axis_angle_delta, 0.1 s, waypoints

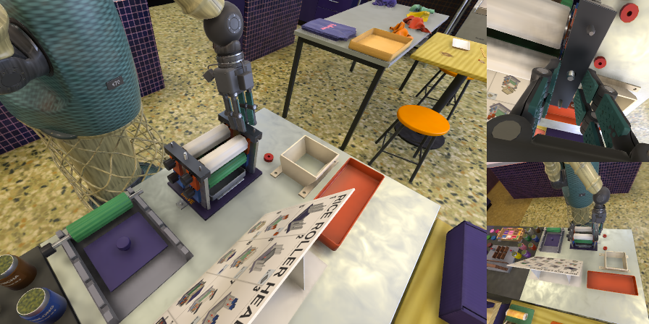R 661 43 1033, 30 -7 -95, 21 98 0, 30. Base. Camera 914 -418 1432, -32 60 -73, 86 51 5

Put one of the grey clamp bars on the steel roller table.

position: -0.1 0.1 2.7; rotation: 0.12 0.35 0.93 0.2; gripper: 0.0
base: 0.0 0.0 0.0
